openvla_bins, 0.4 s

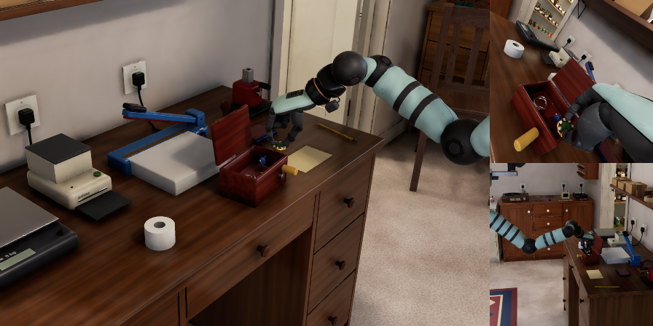R 81 -54 1387, -16 83 54, -97 -22 5, 8, tips 13 30 124, 22 61 126, 5 44 63, -12 43 56, -28 40 51. Base. Camera 1486, 3 -88 -48

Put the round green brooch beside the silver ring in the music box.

81 146 97 118 117 100 0 128 128 128 128 128 128 128 128 128 128 128 128 128 128 128 128 128 128
